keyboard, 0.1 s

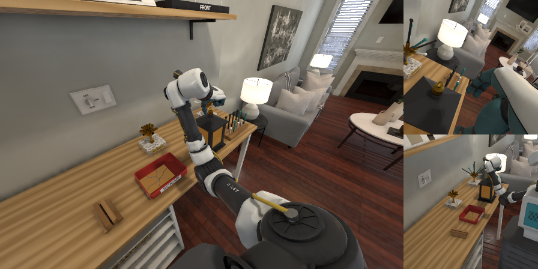R 43 286 558, 2 94 34, 69 -26 68, 57, tips 15 11 125, 24 82 125, 7 83 125, -9 40 66, -21 39 59. Base. Head -37 38. Camera 625, 0 62 78, 100 0 0

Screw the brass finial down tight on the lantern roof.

> a1 r1
